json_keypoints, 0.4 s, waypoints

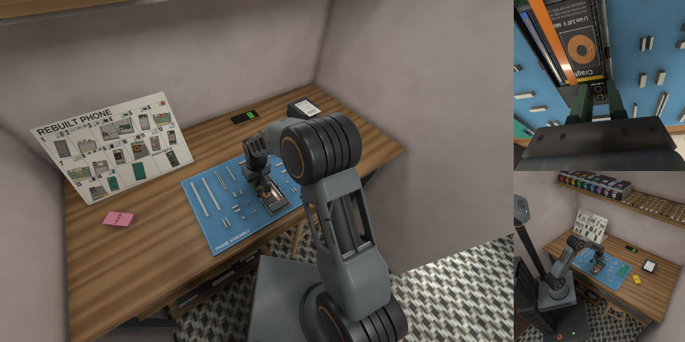R 455 256 42, 0 0 -100, -65 76 0, 26. Base. Head 10 53. Camera 13 179 696, 60 10 -80, 17 -99 0
{"arm": {"points": [454.9, 256.6, 162.3, 469.9, 239.1, 42.3, 440.1, 273.6, 42.2]}, "base": [0.0, 0.0, 0.000], "head": [0.168, 0.920]}

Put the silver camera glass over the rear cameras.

{"arm": {"points": [452.7, 259.0, 168.7, 467.1, 241.9, 48.7, 438.3, 275.3, 48.6]}}
